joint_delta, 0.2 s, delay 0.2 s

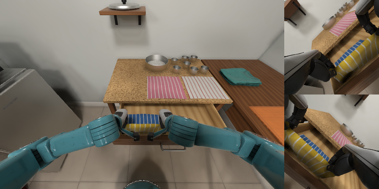R joints 53 31 -68 137 14 -108 75, 415 -96 800, 1 0 -100, 100 -1 1, 0, tips 15 42 123, 18 56 125, 4 56 125. L joints 48 27 -63 136 9 -110 69, 416 86 800, 2 0 -100, -100 1 -2, 0, tips 15 -43 122, 20 -55 125, 4 -51 122. Torso joints 204. Base. Head 0 47. Camera 193 0 1257, 68 0 -73, 0 -100 0

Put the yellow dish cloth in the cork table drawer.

R489508495460486551492500t504528486i502480491m501488494 L490509496461490551495500t504473486i499521490m500505498 B500500500 E500501
